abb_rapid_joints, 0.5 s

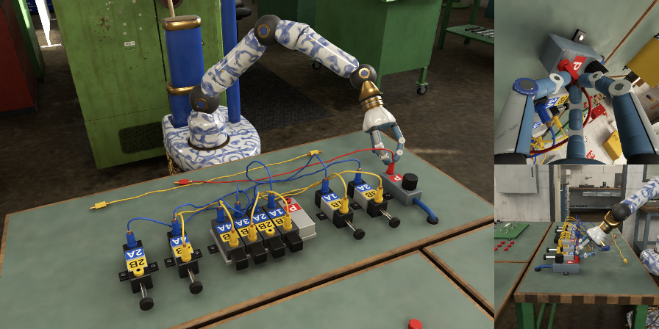R joints -57 38 -20 79 -29 37 63, 617 368 88, 68 -2 -74, 74 1 68, 10, tips 0 -17 147, 10 5 145, -9 4 146. Torso joints 431. Base. Camera 1383 -368 701, -79 31 -53, 39 92 -3
MoveAbsJ [-56.9,38.1,-20.3,78.8,-28.7,37.1,62.9], vmax, fine, tool0;
g_MoveTo 9.7;
Set_thumb [0.0,-17.1,146.6];
Set_index [9.9,5.1,145.5];
Set_middle [-9.5,3.6,145.6];
Set_torso [431.2];
Set_base [0.0,0.0,0.0];

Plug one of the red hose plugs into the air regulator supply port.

MoveAbsJ [-57.5,37.2,-20.5,79.4,-28.9,37.5,63.1], vmax, fine, tool0;
g_MoveTo 23.5;
Set_thumb [0.0,-19.1,146.6];
Set_index [16.6,9.9,147.3];
Set_middle [-17.3,10.2,146.3];
